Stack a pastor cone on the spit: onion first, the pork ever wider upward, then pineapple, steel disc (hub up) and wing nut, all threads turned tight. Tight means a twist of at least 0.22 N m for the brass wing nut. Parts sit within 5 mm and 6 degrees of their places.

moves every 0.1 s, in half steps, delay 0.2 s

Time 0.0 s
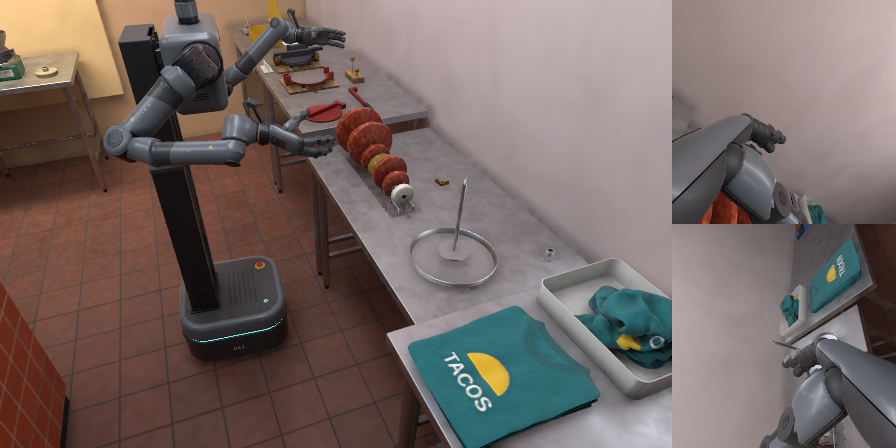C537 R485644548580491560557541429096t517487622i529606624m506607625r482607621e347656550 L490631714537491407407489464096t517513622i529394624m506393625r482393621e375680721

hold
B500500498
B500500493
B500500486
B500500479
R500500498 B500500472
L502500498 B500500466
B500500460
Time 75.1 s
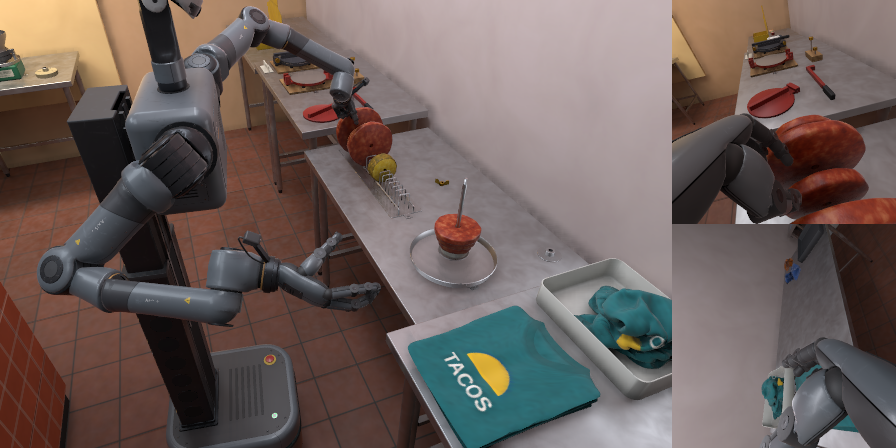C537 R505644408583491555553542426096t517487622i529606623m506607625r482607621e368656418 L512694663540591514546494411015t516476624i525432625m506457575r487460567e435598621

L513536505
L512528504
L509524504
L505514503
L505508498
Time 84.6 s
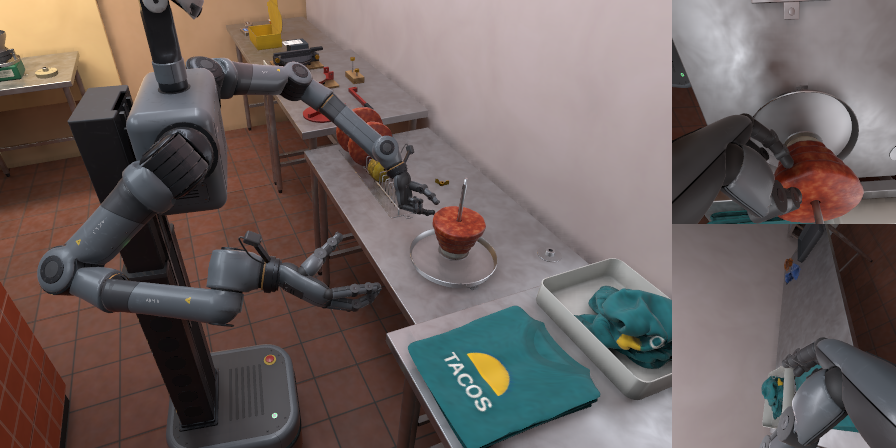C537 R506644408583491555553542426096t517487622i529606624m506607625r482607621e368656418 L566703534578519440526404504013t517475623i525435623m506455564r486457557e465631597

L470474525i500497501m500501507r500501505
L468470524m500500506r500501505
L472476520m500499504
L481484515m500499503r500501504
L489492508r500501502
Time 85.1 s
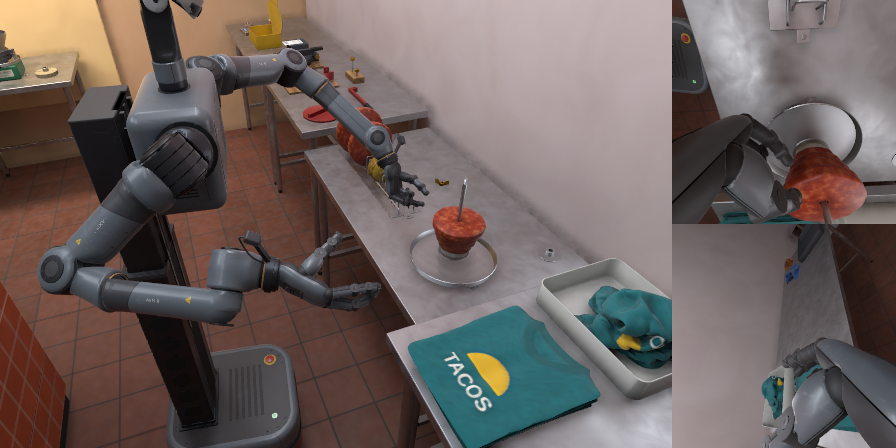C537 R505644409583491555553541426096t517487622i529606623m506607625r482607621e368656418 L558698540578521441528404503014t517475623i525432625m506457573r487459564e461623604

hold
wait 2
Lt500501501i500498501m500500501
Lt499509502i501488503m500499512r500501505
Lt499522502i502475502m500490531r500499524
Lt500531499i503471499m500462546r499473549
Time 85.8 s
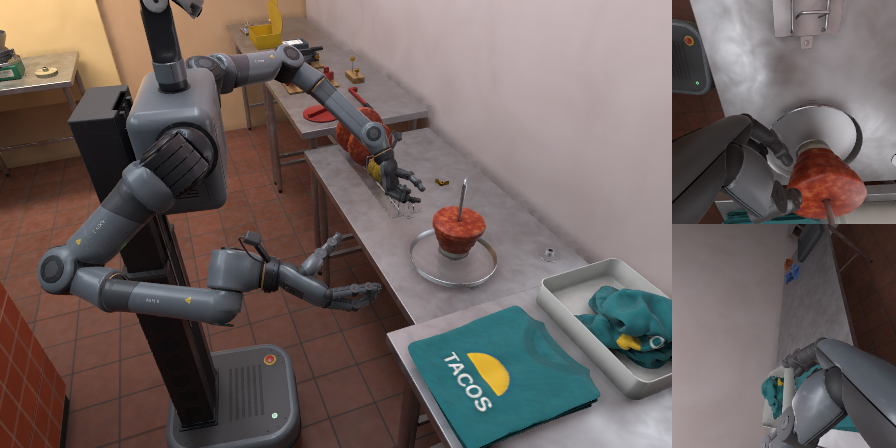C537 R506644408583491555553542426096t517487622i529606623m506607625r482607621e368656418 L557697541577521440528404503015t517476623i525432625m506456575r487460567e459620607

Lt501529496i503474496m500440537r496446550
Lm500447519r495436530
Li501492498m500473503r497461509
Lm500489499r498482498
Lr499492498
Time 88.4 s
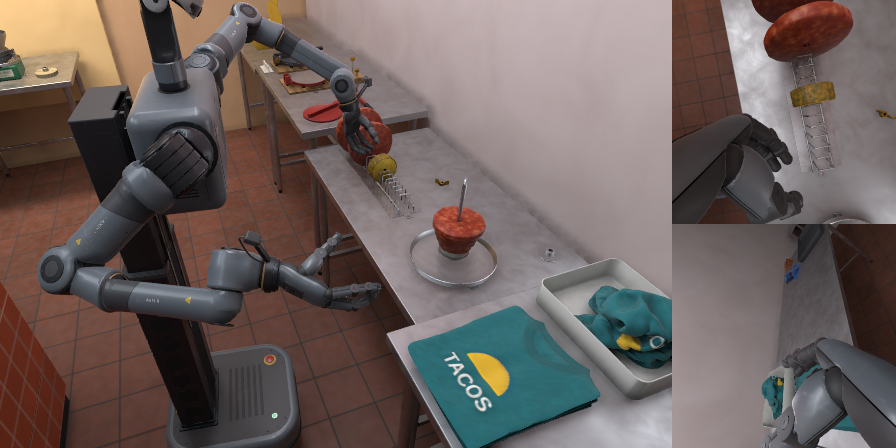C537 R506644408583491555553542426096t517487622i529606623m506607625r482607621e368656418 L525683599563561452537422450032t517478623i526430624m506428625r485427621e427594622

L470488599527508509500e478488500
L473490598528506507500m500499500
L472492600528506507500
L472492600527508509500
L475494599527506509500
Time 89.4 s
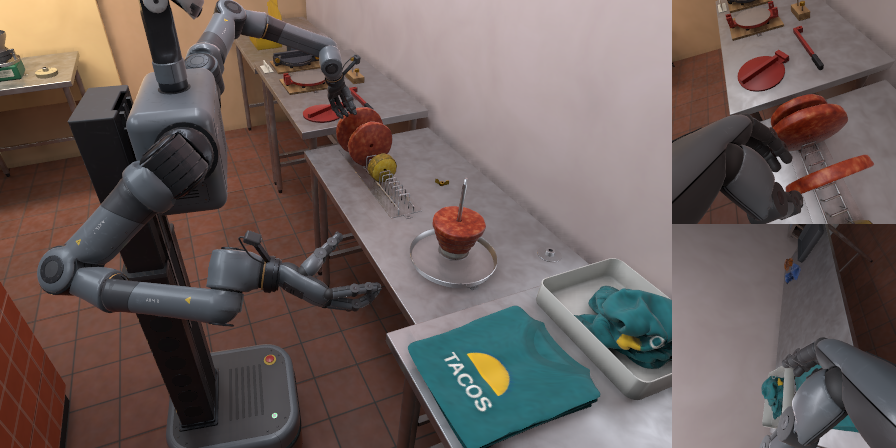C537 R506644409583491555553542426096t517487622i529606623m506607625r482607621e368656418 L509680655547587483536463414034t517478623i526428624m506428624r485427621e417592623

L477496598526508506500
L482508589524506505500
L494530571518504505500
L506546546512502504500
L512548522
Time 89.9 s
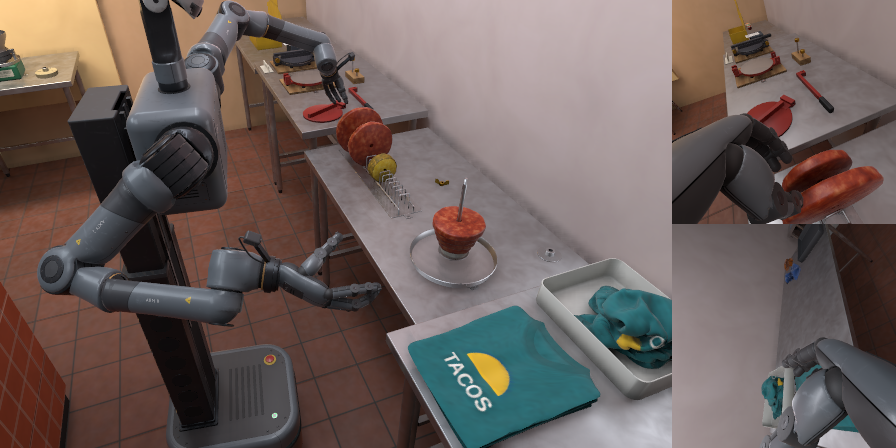C537 R505644409583491555553542426096t517487622i529606623m506607625r482607621e368656418 L503680682540591501532486406034t517478623i526428624m506428624r485427621e420594624

L513536506
L507518499
L501504498501500498500
hold
L497498501
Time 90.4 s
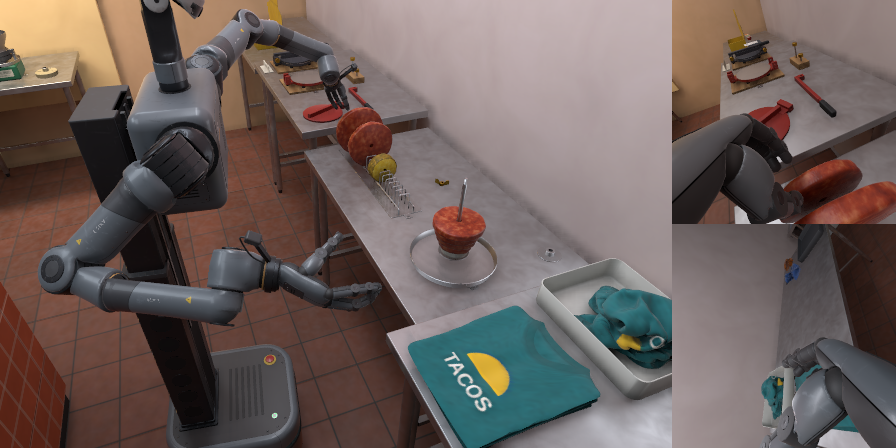C537 R506644409583491555553542426096t517487622i529606623m506607625r482607621e368656418 L505690689539592505531492405034t517478623i526428624m506428624r485427621e428599623

L502506501
L510526503
L516540504
L518546505
L517544506
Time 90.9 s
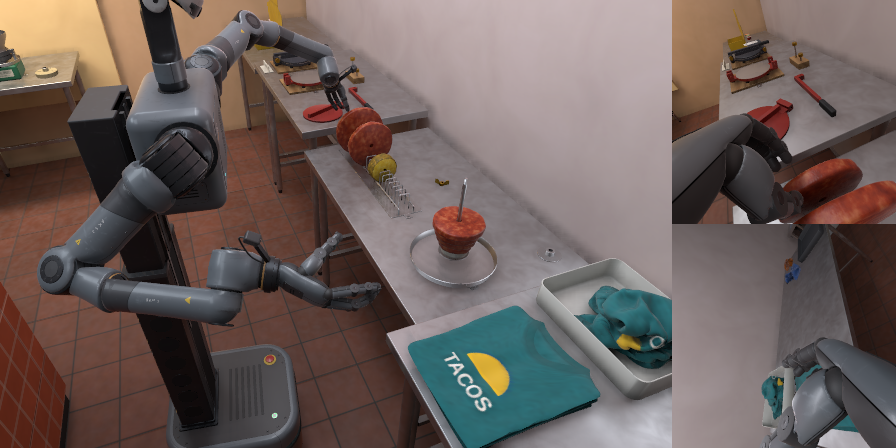C537 R505644408583491555553542426096t517487622i529606623m506607625r482607621e368656418 L505692689540592505531492405034t517478623i526428624m506428624r485427621e429601623

L513536505
L512528504
L510524503
L508520502t499500501
hold
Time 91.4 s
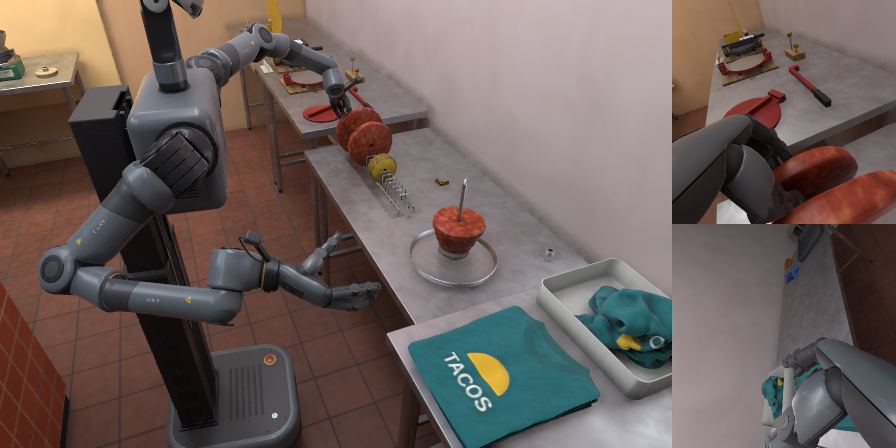C537 R506644409583491555553542426096t517487622i529606623m506607625r482607621e368656418 L509702691539592505531492405034t517478623i526428624m506428624r485427621e437610621

hold
hold
Lt500501500
Lt500501500
L500500500t500497500m500501500r500502500
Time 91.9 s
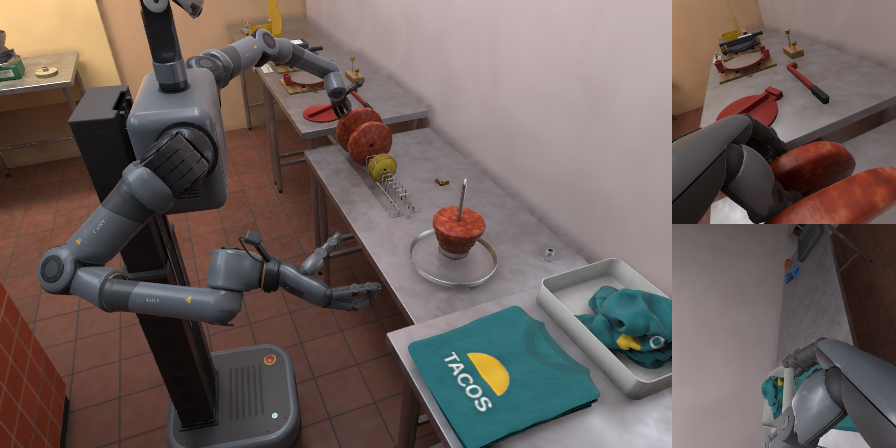C537 R506644409583491555553542426096t517487622i529606623m506607625r482607621e368656418 L510705691540592505531492405034t516478624i526428624m506428624r485427621e438613621

Lt500494499i500504500m500505500r500505500
Lr500505500
Lt500494499m500505500r500505500
Lt500497500i500503500m500505500r500505500
Li500503500m500505500r500505500
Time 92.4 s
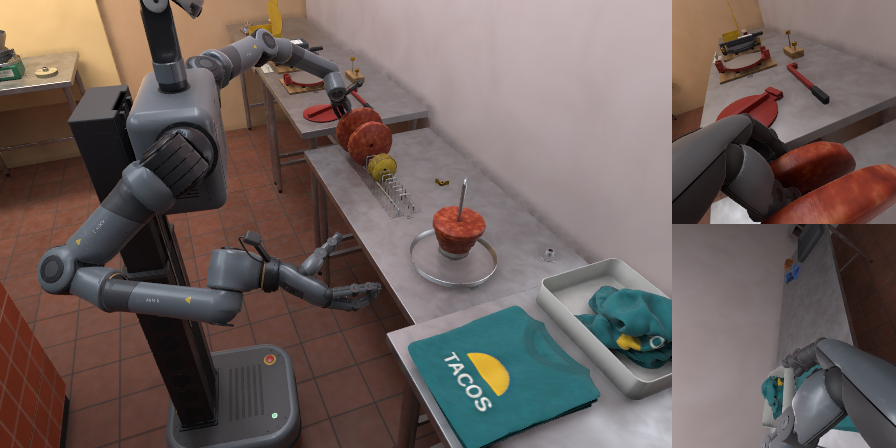C537 R506644409583491555553542426096t517487622i529606623m506607625r482607621e368656418 L510705691540592505531492405025t516473623i526431624m506432624r486432621e438613621

Lt500498500i500503500m500501500r500506500
Lt500502500i500504500m500499500r500500499
hold
Li500504500
Lt501493498i500502499m500503499
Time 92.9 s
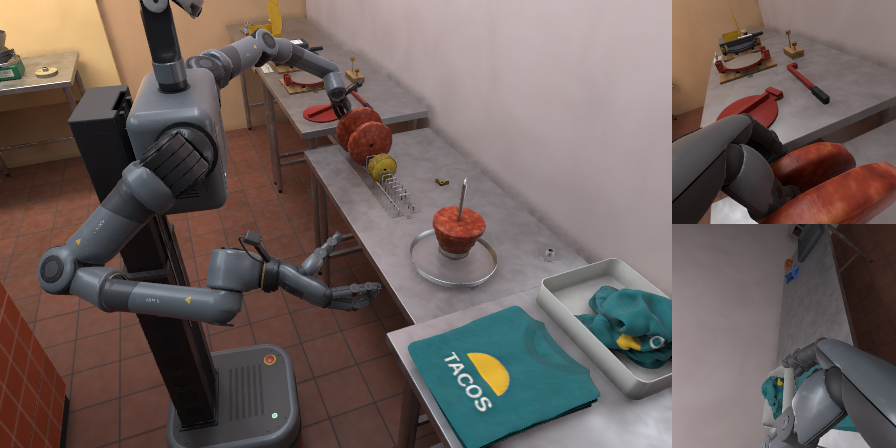C537 R505644409583491555553542426096t517487622i529606623m506607625r482607621e368656418 L510705691539592505531492405021t516472624i525435624m506434625r486436621e438613621

Lt502483495i499507497m500506498r500501500
L501498498t503474491i499512495m500508497r500502500
L498480499t503476492
L496456498i499513496r500503499
L496436498t503479493
L495426497m500507497r500503499
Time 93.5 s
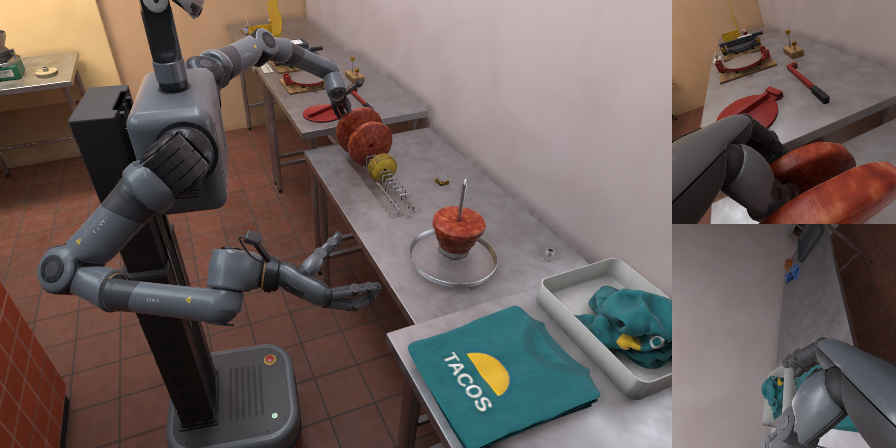C537 R506644409583491555553541426096t517487622i529606623m506607625r482607621e368656418 L510704691539592505531492405016t516469622i525436624m506436624r486436621e438612621

L493412496e472448506
L493400496
L493390496
L492386498
L493384496
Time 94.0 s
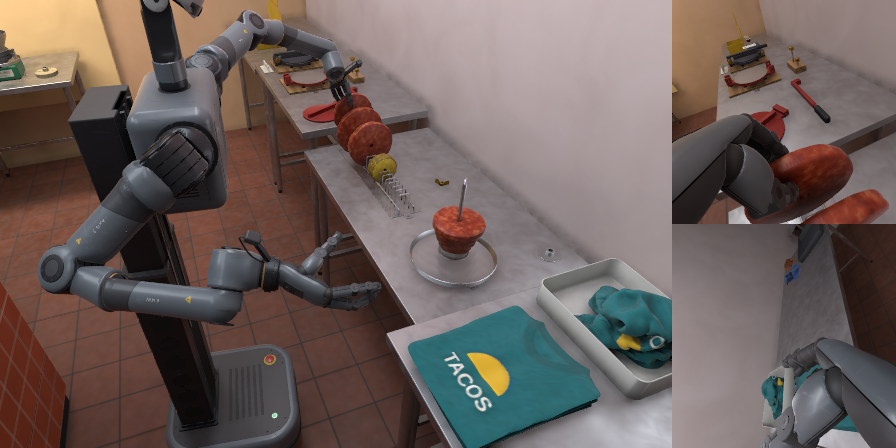C537 R506644409583491555553541426096t517487622i529606623m506607625r482607621e368656418 L509684691539592505531492405016t516469623i525436624m506436624r486436620e430599622

L496386491498500499500
L505398469493500496500
L517420444486500493500
L529450420479498489500
L537480404473498486500
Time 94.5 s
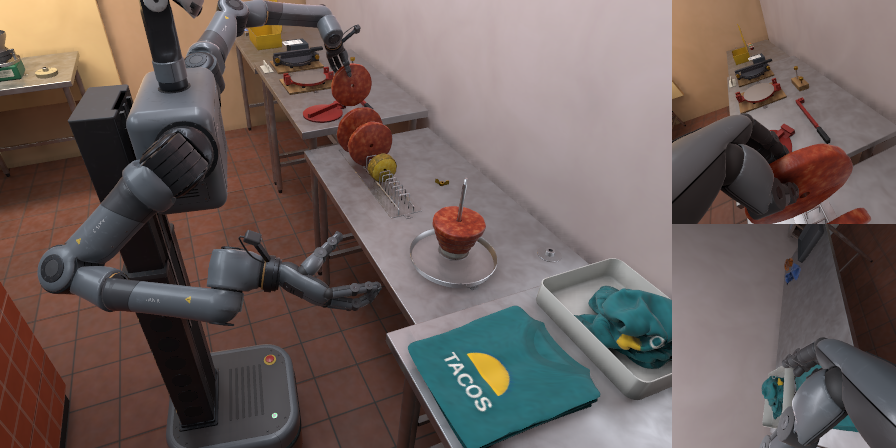C537 R506644409583491555553541426096t517487622i529606624m506607625r482607621e368656418 L508655688540592503531490406016t516469623i525436624m506436624r486436620e419590623

L542498398471500486500
L540502399471500486500e504492497
L537502400473498487500
L538500398471498486500
L538502398471498486500
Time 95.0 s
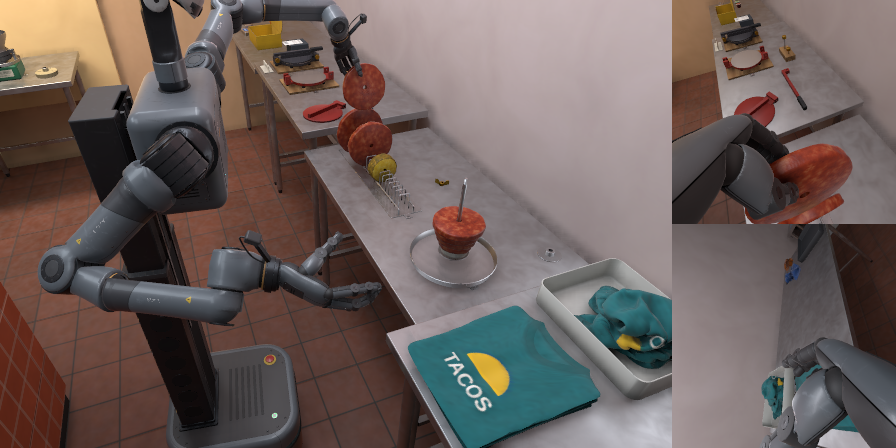C537 R506644409583491555553542426096t517487622i529606623m506607625r482607621e368656418 L518649663550585483530465411016t516469623i525436624m506436624r486436620e416587622

L538504398471500486500
L539502401471500486500
L536504402471498486500
L536502402472498484500
L537502400471498486500
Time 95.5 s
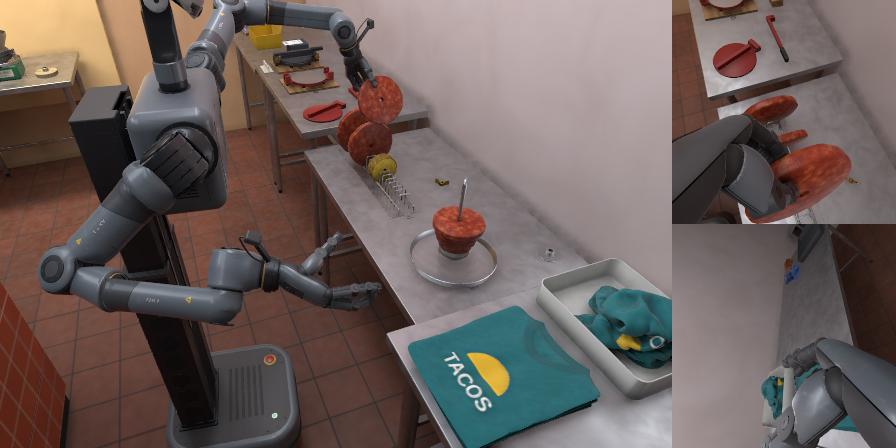C537 R506644409583491555553542426096t517487622i529606623m506607625r482607621e368656418 L529650635560571464525440424016t516469623i525436624m506436624r486436620e419588622

L538502398471500486500e522498496
L538504398471500486500
L538504398472498484500
L537504400471498486500
L537504400471500486500
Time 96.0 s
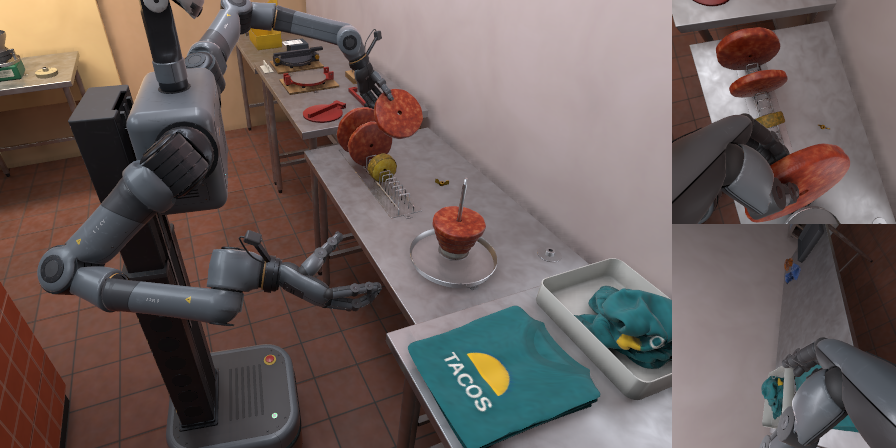C537 R506644409583491555553542426096t517487622i529606623m506607625r482607621e368656418 L540651607569551449517419443016t516469623i525436624m506436624r486436620e425588621

L538504398472500484500
L538504398472498484500
L538504398471498486500e544516489
L538506398471498486500e547520486
L538506398472498484500e548528484
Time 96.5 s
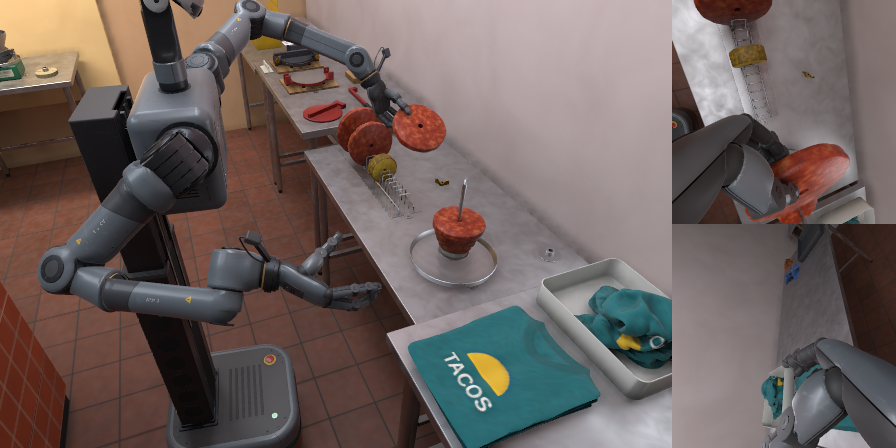C537 R506644409583491555553542426096t517487622i529606623m506607625r482607621e368656418 L551652579575527440507406466016t516469623i525437624m506436623r486436620e434592619

L538508403474498485500e549538482
L541510406476500486500e554544478
L540516412478500487500
L540520417481498488500
L539522423484498492500t503478492m500506499
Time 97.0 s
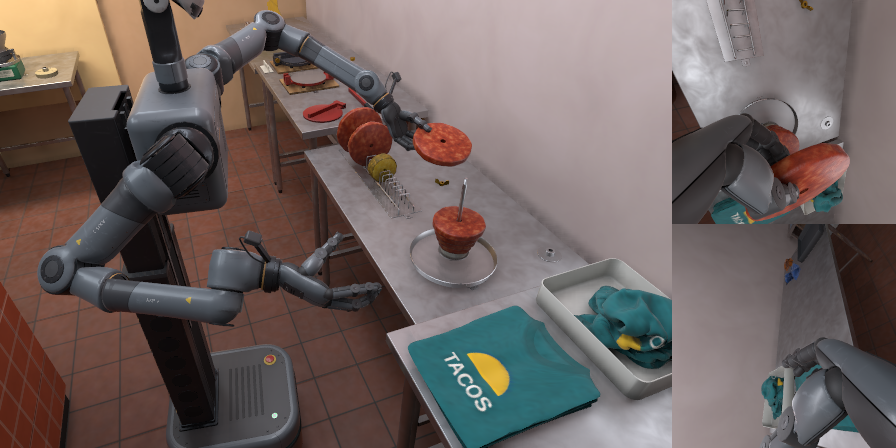C537 R506644409583491555553542426096t517487622i529606623m506607625r482607621e368656418 L562654551578503437496401490016t516469623i525437624m506436623r486437620e449600614

L537522427485500490500
L531520439488500492500
L522514455492498494500
L512506477494498495500
hold
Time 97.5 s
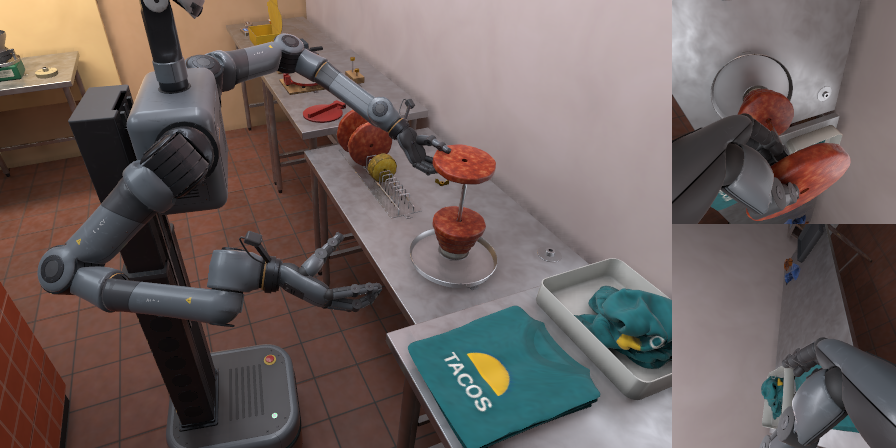C537 R506644408583491555553542426096t517487622i529606623m506607625r482607621e368656418 L572660531578488438489401505016t516469623i525437624m506436624r486436620e461614605

hold
hold
hold
L499496497
L499502497497502496500
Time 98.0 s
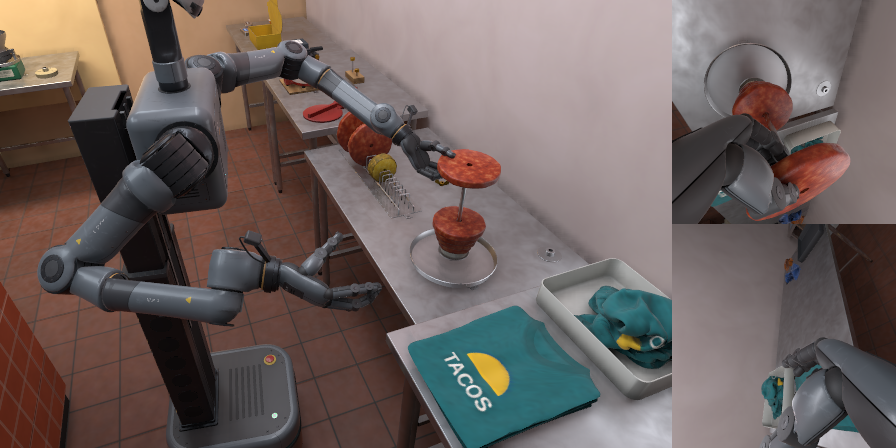C537 R506644409583491555553542426096t517487622i529606623m506607625r482607621e368656418 L574661528578486439487401507016t516469623i525437624m506436624r486436620e463617603

L497514496494502495500
L494524499492500494500
L495526502494498495500
L497528501
L498528499
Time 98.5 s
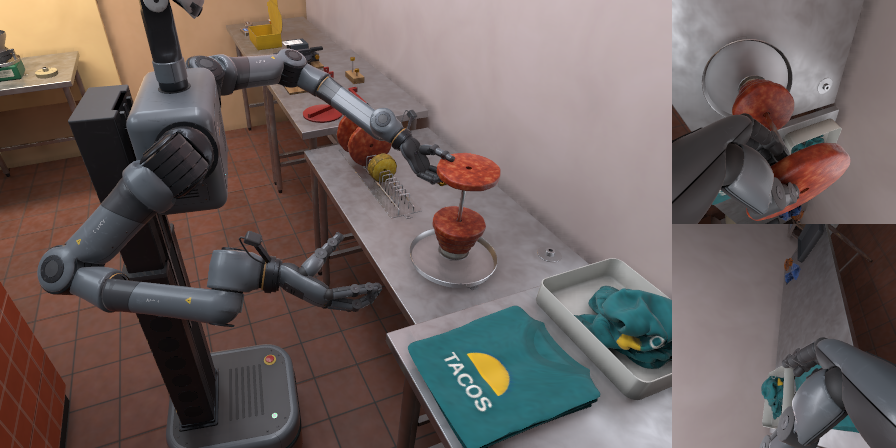C537 R506644408583491555553542426096t517487622i529606623m506607625r482607621e368656418 L574664528577482439485402510016t516469623i525437624m506436624r486436620e461624604

L498528499
L498528499
L496532498
L497544501
L496552498
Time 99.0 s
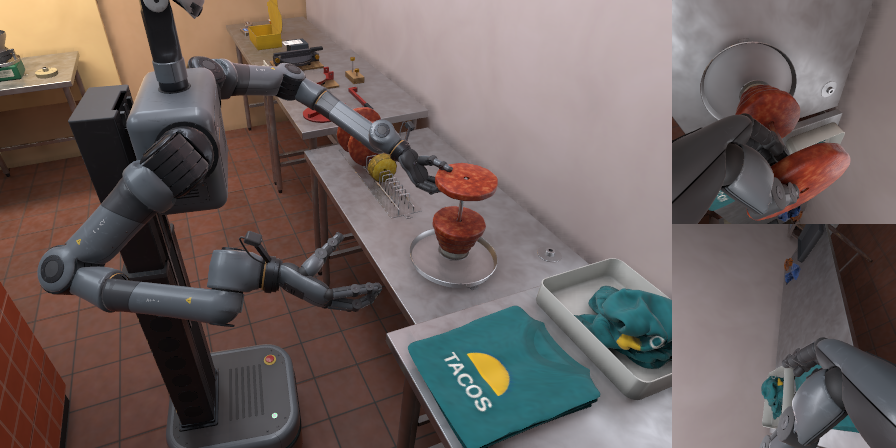C537 R506644408583491555553542426096t517487622i529606623m506607625r482607621e368656418 L573673528577481440484402511016t516469623i525437624m506436624r486436620e460634602

L498552499
L498542499
L498532499
L498518499
L498506499
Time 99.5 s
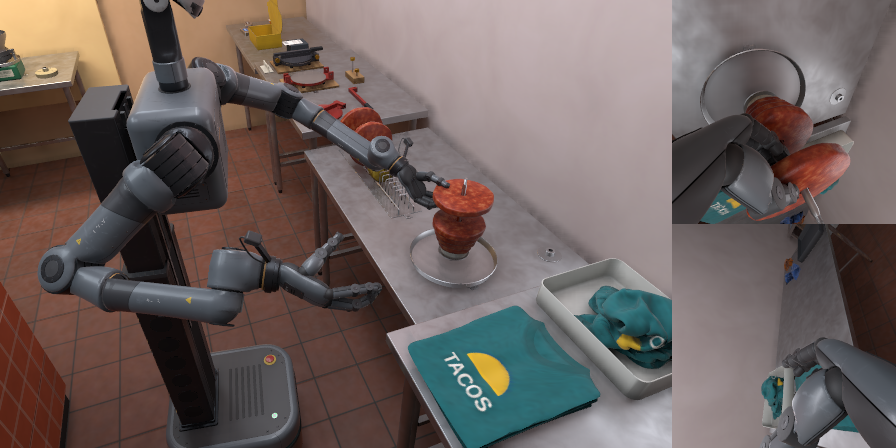C537 R506644408583491555553542426096t517487622i529606623m506607625r482607621e368656418 L573686528577481440484402511016t516469623i525437624m506436624r486436620e457647597

hold
hold
hold
hold
hold
